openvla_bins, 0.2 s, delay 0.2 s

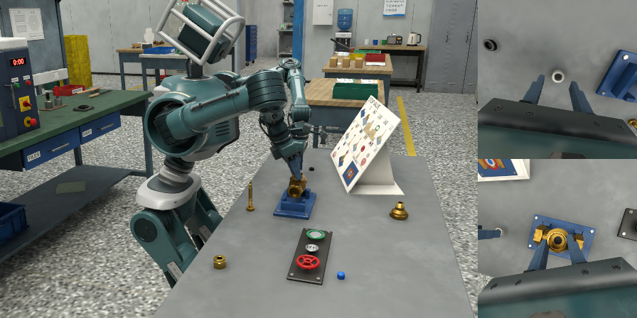R 181 46 1411, 40 84 36, 17 32 -93, 36. L 215 38 1623, 0 94 33, -28 32 -90, 49. Base. Camera 1434, -1 -95 -32

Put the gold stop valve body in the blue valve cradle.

128 131 129 128 128 128 50 128 128 128 128 128 128 114 128 128 128
